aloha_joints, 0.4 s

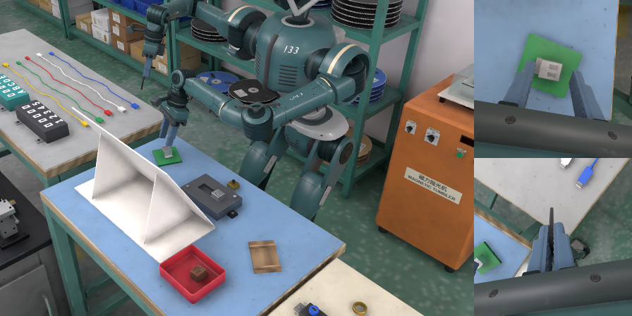R joints 92 102 -79 131 -93 91 -108, 319 -424 176, 24 -9 -97, -67 -73 -10, 5. L joints 74 -13 -83 78 -127 92 74, 431 -170 71, 33 -7 -94, -24 -97 -1, 44. Torso joints 343. Base. Camera 1211 961 956, -57 -59 -58, -73 69 2
[1.289, -0.219, -1.451, 1.368, -2.218, 1.608, 1.286, 0.40, 1.610, 1.779, -1.374, 2.292, -1.617, 1.590, -1.879, 0.04, 0.343, 0.000, 0.000, 0.000]

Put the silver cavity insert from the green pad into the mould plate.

[1.235, -0.203, -1.508, 1.351, -2.256, 1.529, 1.257, 0.40, 1.610, 1.779, -1.374, 2.292, -1.617, 1.590, -1.879, 0.00, 0.343, 0.000, 0.000, 0.000]
